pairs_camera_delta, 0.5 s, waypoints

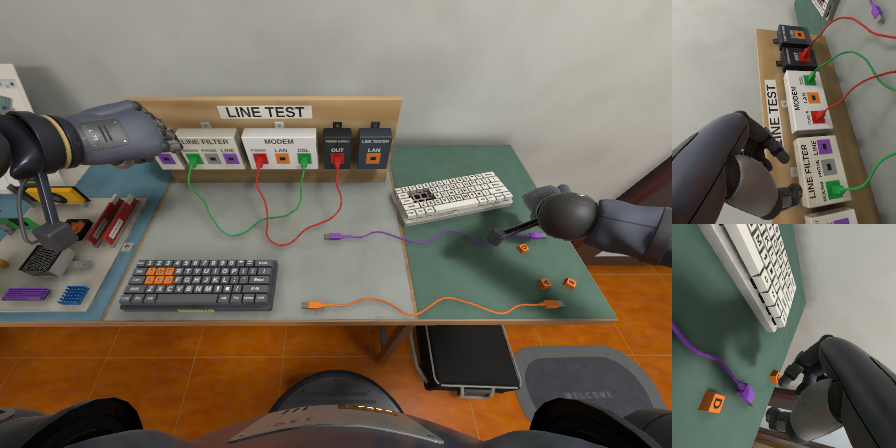R 465 -2 593, 64 45 62, 0 -81 59, 13, tips 15 27 124, 15 67 126, 7 43 74, -10 41 66, -21 39 60. L -294 -119 448, -23 -13 96, -91 39 -17, 14, tips 15 -26 125, 15 -67 125, 7 -44 74, -10 -41 66, -22 -39 60. Base. Head 0 54. Camera 535, 0 -59 -81

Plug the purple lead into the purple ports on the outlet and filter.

R: position x=+0 y=+0 z=+0 grip=-1 thumb thumb_x=+0 thumb_y=+0 thumb_z=+0 index index_x=+0 index_y=+0 index_z=+0 middle middle_x=+0 middle_y=+0 middle_z=-1 ring ring_x=+0 ring_y=+0 ring_z=+0 little little_x=+0 little_y=+0 little_z=+0 | L: position x=+113 y=+51 z=-3 rotation rx=-6.1 ry=+8.7 rz=+18.4 grip=+1 thumb thumb_x=+0 thumb_y=+0 thumb_z=+0 index index_x=+0 index_y=+0 index_z=+0 middle middle_x=+0 middle_y=+0 middle_z=+0 ring ring_x=+0 ring_y=+0 ring_z=+0 little little_x=+0 little_y=+0 little_z=+0 | base forward=+0 left=+0 turn_left=+0.0
